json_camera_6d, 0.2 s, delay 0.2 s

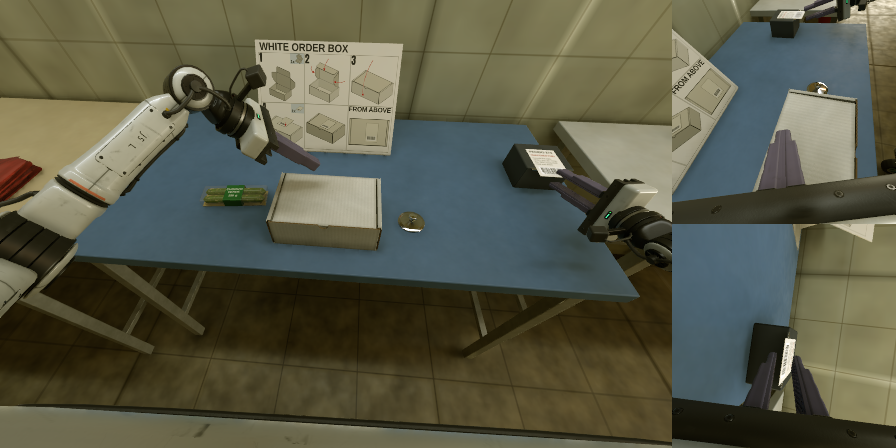R 560 -110 653, -10 -60 79, 3 -80 -60, 24. L -52 -135 581, 67 27 69, 30 75 -59, 0. Base. Head 3 52. Camera 526, 0 -62 -78
{"right": {"position": [0.560, -0.110, 0.653], "rotation": [-0.994, 0.039, -0.099, 0.029, -0.797, -0.604], "gripper": 0.024}, "left": {"position": [-0.052, -0.135, 0.581], "rotation": [0.675, -0.603, -0.425, 0.298, 0.750, -0.591], "gripper": 0.000}, "base": [0.000, 0.000, 0.000], "head": [0.049, 0.902]}

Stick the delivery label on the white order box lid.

{"right": {"position": [0.557, -0.127, 0.669], "rotation": [-0.995, 0.037, -0.094, 0.028, -0.798, -0.602], "gripper": 0.024}, "left": {"position": [-0.052, -0.135, 0.581], "rotation": [0.675, -0.603, -0.425, 0.298, 0.750, -0.591], "gripper": 0.000}, "base": [0.000, 0.000, 0.000], "head": [0.049, 0.902]}
